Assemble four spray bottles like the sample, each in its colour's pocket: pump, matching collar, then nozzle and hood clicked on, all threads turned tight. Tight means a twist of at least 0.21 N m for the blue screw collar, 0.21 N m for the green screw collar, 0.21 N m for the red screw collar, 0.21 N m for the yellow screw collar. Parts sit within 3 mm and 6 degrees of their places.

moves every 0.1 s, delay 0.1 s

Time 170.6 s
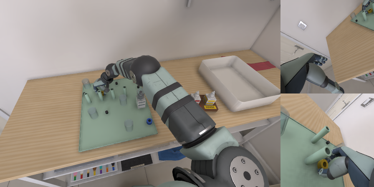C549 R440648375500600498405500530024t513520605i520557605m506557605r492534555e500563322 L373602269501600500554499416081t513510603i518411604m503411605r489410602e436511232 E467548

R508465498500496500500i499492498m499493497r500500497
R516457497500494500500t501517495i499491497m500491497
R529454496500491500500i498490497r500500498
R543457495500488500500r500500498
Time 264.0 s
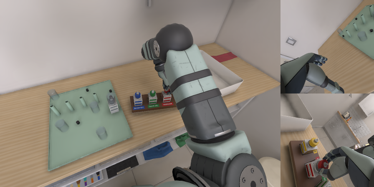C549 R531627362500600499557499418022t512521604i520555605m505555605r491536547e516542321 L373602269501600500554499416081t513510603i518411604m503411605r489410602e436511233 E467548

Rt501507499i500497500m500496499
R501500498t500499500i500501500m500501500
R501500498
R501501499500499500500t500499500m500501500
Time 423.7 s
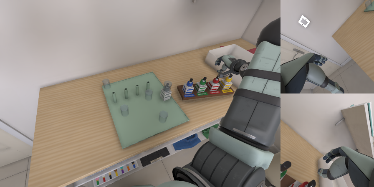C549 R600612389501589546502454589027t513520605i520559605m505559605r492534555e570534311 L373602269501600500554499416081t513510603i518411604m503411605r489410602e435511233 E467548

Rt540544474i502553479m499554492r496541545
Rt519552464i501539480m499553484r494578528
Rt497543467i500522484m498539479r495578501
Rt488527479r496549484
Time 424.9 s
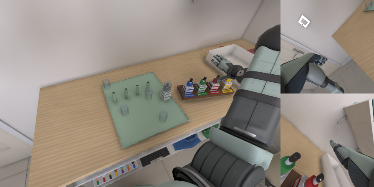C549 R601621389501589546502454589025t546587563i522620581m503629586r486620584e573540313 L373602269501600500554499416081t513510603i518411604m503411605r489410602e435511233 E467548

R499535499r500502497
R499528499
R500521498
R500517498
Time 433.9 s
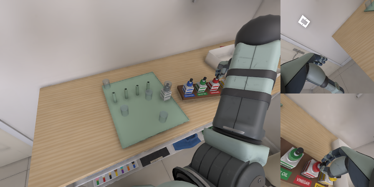C549 R603622383499600499513501599008t512528604i520548605m505549605r492535548e562536317 L373602269501600500553499416081t513510603i518411604m503411605r489410602e435511233 E467548

Rt502512496i499493498
Rt502513495m500495497
Rt502510497i499494498m500496498
Rt500503499i499498499m500499499
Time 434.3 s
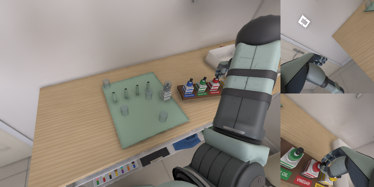C549 R603622383499600500513501599007t513529604i520548606m505548604r492536547e562536317 L373602269501600500554499416081t513510603i518411604m503411605r489410602e435511233 E467548

Rt500499500i499501500m500500501
Rt500499500m500501500
Ri500501500m500501500
Rt500499500i500502500m500502500
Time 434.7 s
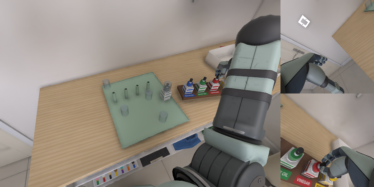C549 R603622383499600499513501599011t512526604i520549606m505549604r492536547e562536317 L373602269501600500553499416081t513510603i518411604m503411605r489410602e435511233 E467548

R500498498t500497500i500504500m500504500
R500490498t500493500i500509499m500509500r500499503
R500480498502500499500t500493500r500499504
R499472498510498498500t500496500i500506500m500506501r500499505
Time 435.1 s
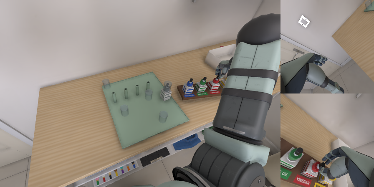C549 R603620383499600499513501599021t512522604i520555605m505555604r492535548e562536316 L373602269501600500553499416081t513510603i518411604m503411605r489410602e435511233 E467548

R498471499518495498500r500499505
R495478506525494498500r500499504
R494489512527494498500r500499503
R496501510522495498500
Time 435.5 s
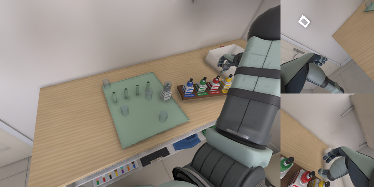C549 R601610386502596528506472596028t512519604i520559605m505559605r492534554e563530311 L373602269501600500554499416081t513510603i518411604m503411605r489410602e435511233 E467548

R497508505516496499500r500500501
R498506501509498500500
R499501499
hold
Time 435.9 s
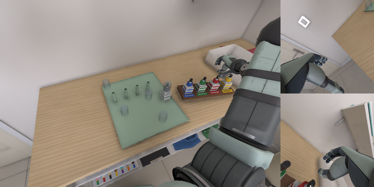C549 R600612389501589547502453588028t512519604i520559605m505559605r492534555e569534310 L373602269501600500553499416081t513510603i518411604m503411605r489410602e434511233 E467548

hold
Rt501500500
Rt513506500i501509501m500504501r500500501
Rt533521494i502529497m500519503r500499513
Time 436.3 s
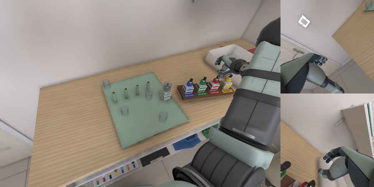C549 R600612389501589546502453589028t513519604i520560605m505559605r492534555e569534311 L373602269501600500554499416081t513510603i518411604m503411605r489410602e435511233 E467548

Rt542537482i502550485m500548496r497521540
Rt532549468i502548478m499560483r494564540
Rt504551462i501532480r494583516
Rt489536473m499524483r496570487
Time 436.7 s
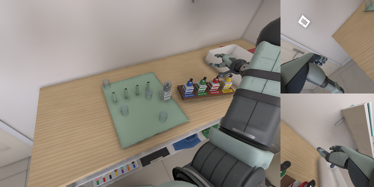C549 R600612389501589546502454589040t560560583i522611591m505613599r487570602e569534311 L373602269501600500553499416081t513510603i518411604m503411605r489410602e435511233 E467548

Rt489518486i500506494m499510491
Rt495506494
R500500499t498502498
R500508498m500501499r500501498
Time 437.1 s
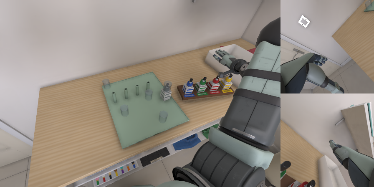C549 R600612389501589546502454589026t548587562i523620582m504629586r485621583e569534311 L373602269501600500554499416081t513510603i518411604m503411605r489410602e435511233 E467548

R500518498m500501498
R500528499t499500501r500500499
R500535500
R500539499m500501498
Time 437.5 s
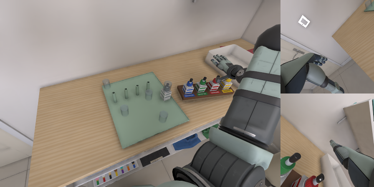C549 R601621389501589546502454589025t547587562i523620582m504628587r485622581e572538313 L373602269501600500554499416081t513510603i518411604m503411605r489410602e435511233 E467548

R499538499m500501498
R499531499e516524502
R500524499e514520500
R500519498
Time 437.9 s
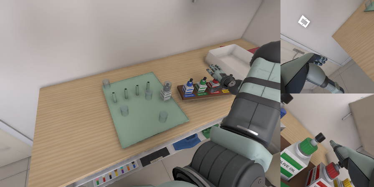C549 R601636389501589546502454589024t546587562i523620582m504627588r485622581e578549315 L373602269501600500553499416081t513510603i518411604m503411605r489410602e435511233 E467548

R501517497
R502522496
R503527496
R504527495
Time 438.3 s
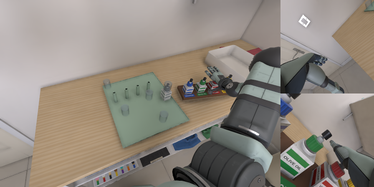C548 R601638392502588548501452588024t546587562i523620582m504627589r485622581e582554317 L373603269501600500554500416081t513510603i518411604m503411605r489410602e436512235 E467548

hold
R505527495
hold
hold
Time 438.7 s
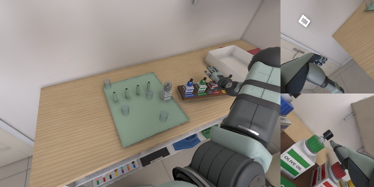C548 R601639392503589546501454589024t546587562i523620582m504627589r485622581e581554318 L373603270501600500554499416081t513510603i518411604m503411605r489410602e436512235 E467548

hold
R505517494
R506507494
R505492495501500503500
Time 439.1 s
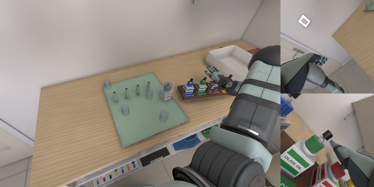C549 R601638391503589545501455589024t546587562i523620582m504627589r485622581e580553317 L373603270501600500554499416081t513510603i518411604m503411605r489410602e436511235 E467548

R504477493499500503500
R501468492494500502500
R499468490488500501500
R498472490484500500500
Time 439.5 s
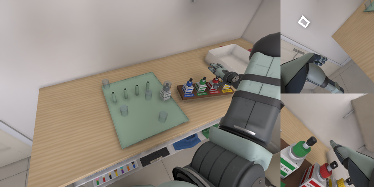C549 R601630387501593537502463593024t546587562i523620582m504627589r485622581e574544315 L373602269501600500553499416081t513510603i518411604m503411605r489410602e434511233 E467548

R499475490482500500500
R501476491482500501500
R501477491483501501500
R501481492487501500500
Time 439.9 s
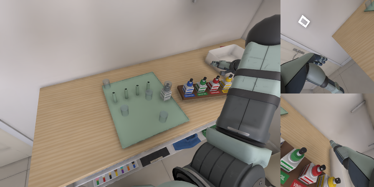C549 R601620383500599512502488599024t546587562i523620582m504627589r485622581e566535314 L373602269501600500554499416081t513510603i518411604m503411605r489410602e435511233 E467548

R500485493490500500500
hold
R499497498
hold
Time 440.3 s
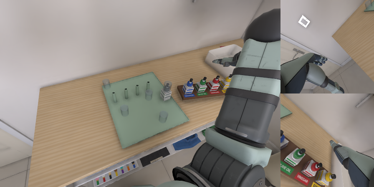C549 R601615381500600500502500600024t546587562i523620582m504627589r485622581e563532313 L373602269501600500554499416081t513510603i518411604m503411605r489410602e435511233 E467548

hold
Rm500499500
Rt509493504i499496504m500498502r500499502
Rt519472518i499487513m501490508r501479515
Rt512447532i498480517m501479512r504437516
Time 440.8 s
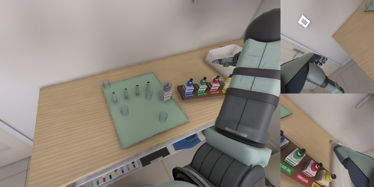C549 R601615381500600500502500600024t550584565i522618584m504623592r485621583e563532313 L373602269501600500554499416081t513510603i518411604m503411605r489410602e435511233 E467548

Rt484427538i498474517m502474511r506417486
Rt452426526i498480512m501475506r505436462
Rt453450511r503472461
Rt469472499m500493500
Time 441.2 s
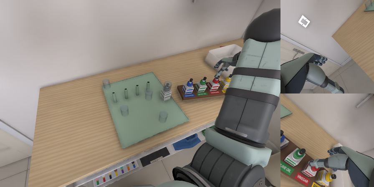C549 R601615381500600500502500600074t534507606i520592603m505594605r491535569e563532313 L373602269501600500554499416081t513510603i518411604m503411605r489410602e435511233 E467548

Rt488489497
Rr500500496
hold
Rt499500500
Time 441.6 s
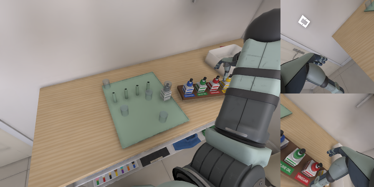C549 R601615381500600500502500600081t514490603i520589604m505590605r492534557e563532313 L373602269501600500554499416081t513510603i518411604m503411605r489410602e435511233 E467548

Rt499500500
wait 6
R501499500500502499500t500504501i500497501m500499500
R502499501500504499500t500509501i500492501m500495500
R501499503500505500500t500512501i500489501m500492500
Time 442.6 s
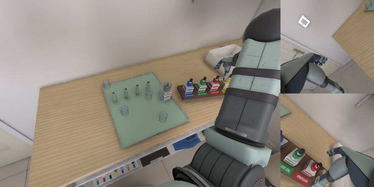C549 R601615381500600500504500600081t513491604i520588605m505589605r491534556e562532313 L373602269501600500554499416081t513510603i518411604m503411605r489410602e435511233 E467548

R502498504500506500500t500512500i500489500m500490500
R503498503500506500500t500511500i500490500m500489500
R502499502500505500500t500511500i500490500m500489500
Rt500512500i500489500m500489500
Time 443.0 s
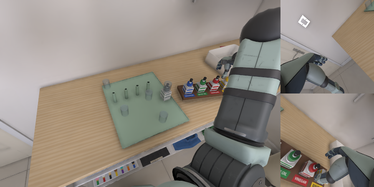C549 R603615383500600499513501599057t513506604i520574605m505577605r491534556e561532314 L373602269501600500554499416081t513510603i518411604m503411605r489410602e435511233 E467548

Rt500512500i500489500m500489500
Rt500505500i500493500m500489500
Rt500503500i500495500m500495500
Rt500502500i500496500m500495500
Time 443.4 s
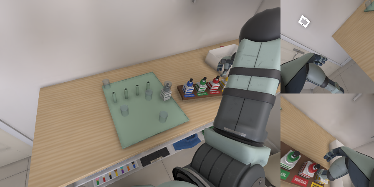C549 R603615383500600499514501599034t513517604i520562605m505563605r491534556e561533314 L373602269501600500554499416081t513510603i518411604m503411605r489410602e435511233 E467548

Rt500499500i501500500m501500500
Rt500504500i500498500m500497500r500500499
R500500499t500501500i500499500m500499500
R500506499t500502500
R500512499t500507498i500496499m500496499r500500499
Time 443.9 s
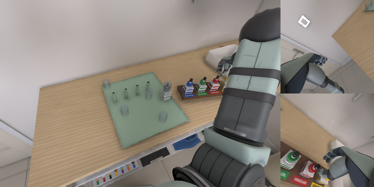C549 R603615383500600499514501599028t513519604i520559605m505560605r491534555e561533314 L373602269501600500554499416081t513510603i518411604m503411605r489410602e435511233 E467548

R500516498t500502500i500499500m500499500r500500501
R499515498t500499500i500501500r500500501
R499509499t500497501
hold
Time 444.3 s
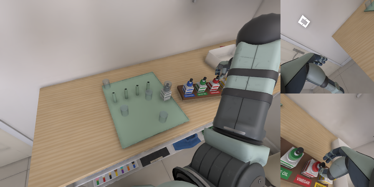C549 R602622383500600499514501599025t513521604i520558605m505559605r491534556e562536316 L373602269501600500554499416081t513510603i518411604m503411605r489410602e435511233 E467548

hold
hold
R500498498t500504500i500497500m500497500
Rt500505500i500496500m500495500
R500498498500501500500t500505500i500496500
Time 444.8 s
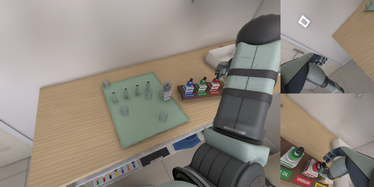C549 R603622383500600499514501599024t513521605i520558605m505558605r491534556e562536316 L373602269501600500554499416081t513510603i518411604m503411605r489410602e435511233 E467548

Rt500504500i500496500m500495500
Rt500504500i500496500m500495500
Rt500504500i500496500m500495500
Rt500504500i500495500m500495500
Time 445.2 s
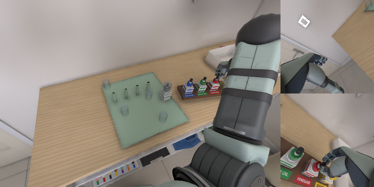C549 R603622383500600499515501599013t513526605i520553605m505552605r491534556e562536316 L373602269501600500554499416081t513510603i518411604m503411605r489410602e435511233 E467548

R500499499500499500500i500495500
Rt500503499i500499500m500499499
R499499498t501509497i499498499m500497498r500500498
R499495498t501514495i499496498m500495497
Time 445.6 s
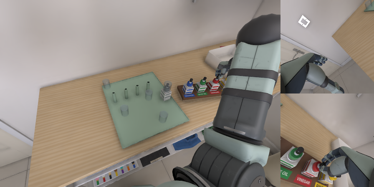C549 R603622383500600499514501599010t513527605i520550606m505550605r491534556e562536316 L373602269501600500554499416081t513510603i518411604m503411605r489410602e435511233 E467548

R500492498t501514495i499495498m500494497r500500497
R500493499i499493497m499493497
Rr500500498
Rr500500498
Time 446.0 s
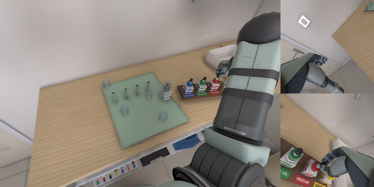C549 R603620383500600499514501599008t513530604i520550605m505549605r491534553e562535316 L373602269501600500553499416081t513510603i518411604m503411605r489410602e435511233 E467548

Rt500511497i499495499m500494498r500500498
Rt500508497i499496499m500496498r500500498
R499501498r500500498
R499502498r500501498
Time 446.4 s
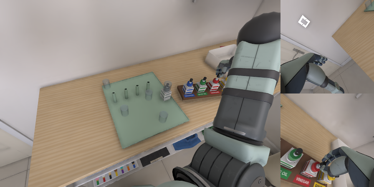C549 R603620383500600499514501599008t513529604i520550605m505549605r491534550e562535315 L373602269501600500553499416081t513510603i518411604m503411605r489410602e435511233 E467548

R500502499501500500500r500501498
R500503499
R500503499
R500502499m500496499r500501499
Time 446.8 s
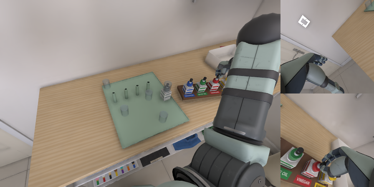C549 R603622383500600500514500599008t513529604i520550605m505549605r491535548e562535316 L373602269501600500554499416081t513510603i518411604m503411605r489410602e435511233 E467548

hold
hold
Rt500505499i500498499m500498499
Rt501500500i500499500m500500499r500499500
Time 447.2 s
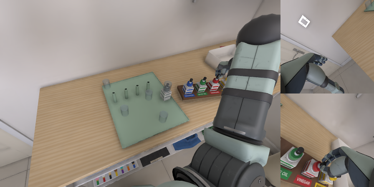C549 R603622383500600500514500599008t513529604i520550605m505549605r491536547e562536316 L373602269501600500554499416081t513510603i518411604m503411605r489410602e435511233 E467548

Rt500499500i500501500m500501500
Rm500501500
Rt500500499i500502500m500501500
Rt500499500i500502500m500502500
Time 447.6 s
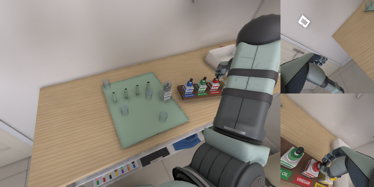C549 R603622383500600500514500599011t513527604i520551605m505550605r491535547e562536316 L373602269501600500553499416081t513510603i518411604m503411605r489410602e435511233 E467548

Rt500495500i500505500m500506500r500500501
Rt500492500i500507500m500508500r500499504
R499499498r500499505
Rt500497500r500499505
